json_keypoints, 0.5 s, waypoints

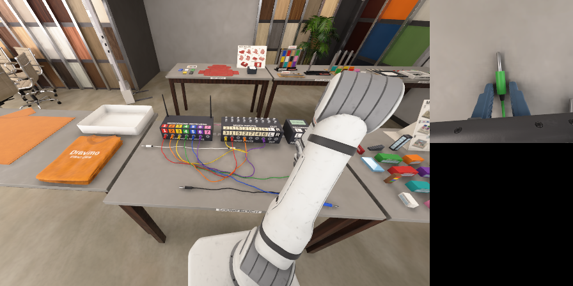R 380 -374 865, -3 -34 -94, -100 7 0, 24. Base. Camera 6 139 1490, 73 -10 -68, -13 -99 0
{"arm": {"points": [383.1, -332.9, 977.6, 401.8, -375.2, 864.7, 358.3, -372.2, 864.8]}, "base": [0.0, 0.0, 0.000]}

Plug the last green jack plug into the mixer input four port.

{"arm": {"points": [383.1, -332.8, 976.3, 390.1, -374.4, 863.5, 370.1, -373.0, 863.5]}, "base": [0.2, 0.0, 0.000]}
